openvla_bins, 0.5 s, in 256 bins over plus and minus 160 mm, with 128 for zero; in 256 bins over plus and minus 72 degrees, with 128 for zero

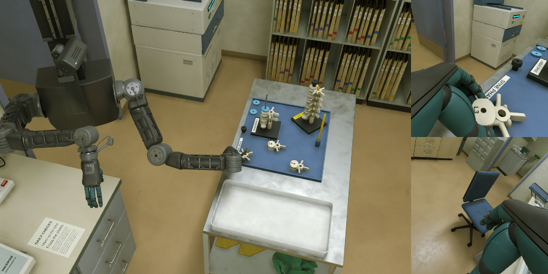R -397 207 1579, 5 71 71, 9 70 -71, 96, tips 15 -12 123, 21 106 124, 4 106 125, -13 107 122. L 166 95 2078, 50 25 83, 63 55 -55, 44, tips 15 -14 125, 24 -74 126, 6 -74 125, -10 -40 66. Base. Camera 1604, -2 -69 -72

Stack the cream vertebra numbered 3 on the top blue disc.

128 128 128 128 128 128 255 128 128 128 128 128 128 128 128 128 128 128 128 128 128 128 128 128 128 69 129 115 126 127 135 126 128 134 126 128 128 125 128 128 128
